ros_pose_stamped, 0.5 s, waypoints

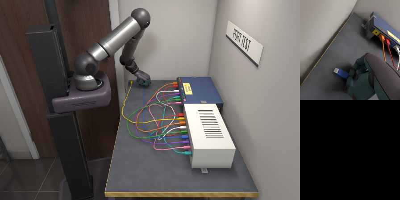R 405 288 -5, 2 7 -100, 94 -34 0, 0, tips 18 38 105, 19 52 107, 7 44 68, -10 40 60, -21 40 54. Base. Camera 104 -1018 710, 21 82 -52, 97 -26 -1
pose: {position: {x: 0.4054, y: 0.2880, z: -0.0048}, orientation: {x: -0.819, y: -0.572, z: -0.030, w: 0.022}}
gripper: {position: 0.0000}
thumb: {thumb_x: 0.0175, thumb_y: 0.0377, thumb_z: 0.1055}
index: {index_x: 0.0192, index_y: 0.0519, index_z: 0.1071}
middle: {middle_x: 0.0069, middle_y: 0.0438, middle_z: 0.0678}
ring: {ring_x: -0.0098, ring_y: 0.0398, ring_z: 0.0599}
little: {little_x: -0.0210, little_y: 0.0405, little_z: 0.0544}
base: {forward: 0.0000, left: 0.0000, turn_left: 0.000}

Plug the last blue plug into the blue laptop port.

pose: {position: {x: 0.4144, y: 0.2683, z: 0.0333}, orientation: {x: -0.866, y: -0.498, z: -0.037, w: 0.019}}
thumb: {thumb_x: 0.0184, thumb_y: 0.0468, thumb_z: 0.1003}
index: {index_x: 0.0212, index_y: 0.0419, index_z: 0.1012}
middle: {middle_x: 0.0069, middle_y: 0.0439, middle_z: 0.0634}
ring: {ring_x: -0.0098, ring_y: 0.0408, ring_z: 0.0569}
little: {little_x: -0.0214, little_y: 0.0413, little_z: 0.0513}
base: {forward: 0.0001, left: 0.0000, turn_left: 0.000}
